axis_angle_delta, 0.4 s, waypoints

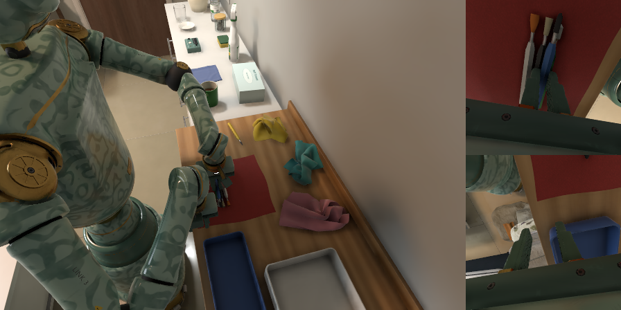R 333 -213 79, -1 1 -100, 100 4 -1, 35. L 407 -60 27, 0 1 -100, -100 -2 0, 12. Base. Camera 371 -551 767, 12 63 -77, 98 -20 -1

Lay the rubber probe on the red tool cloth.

left position: 0.0 0.0 0.0; gripper: 2.7
base: 0.0 0.0 0.0
